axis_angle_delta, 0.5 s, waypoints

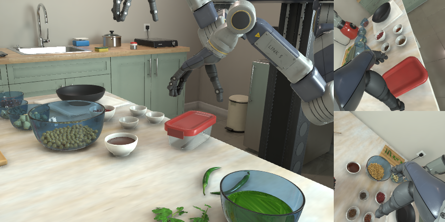R 538 -137 340, 0 0 -100, 100 0 0, 96, tips 15 -12 123, 21 106 124, 4 106 125, -13 107 122, -28 104 102. L 472 54 139, 1 4 -100, -30 95 3, 96, tips 16 18 120, 21 -113 121, 4 -113 122, -13 -114 118, -28 -111 98. Camera 1045 629 350, -60 -74 -30, -78 62 3

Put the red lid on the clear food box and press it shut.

right position: 0.0 0.0 0.0; rotation: 0.32 -0.76 0.57 0.1
left position: -1.0 2.9 4.8; rotation: 0.19 0.98 0.03 0.2; thumb: 0.0 0.0 0.0; middle: 0.0 0.0 0.0; ring: 0.0 0.0 0.0; little: 0.0 0.0 0.0
